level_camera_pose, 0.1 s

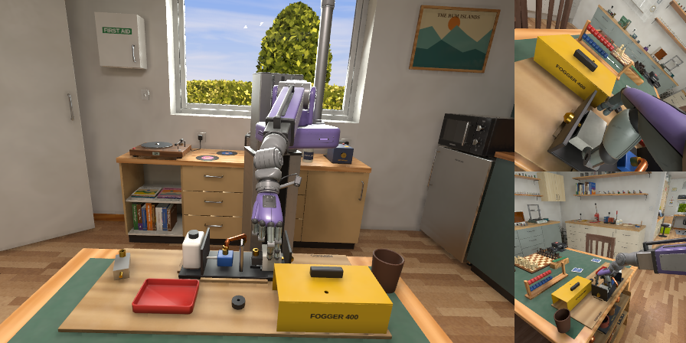R 56 380 626, 0 100 -1, 2 -1 -100, 70, tips 15 5 122, 24 90 123, 6 90 123, -9 32 79, -18 32 70. Base. Camera 758, 1 28 96, 100 -5 0
R514595406500600499502499400070t500500500i500500500m500500500r500500500l500500500 B500500500

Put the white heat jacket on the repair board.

R514599407500600500501500400060t500506500i500496500m500495500l500500501
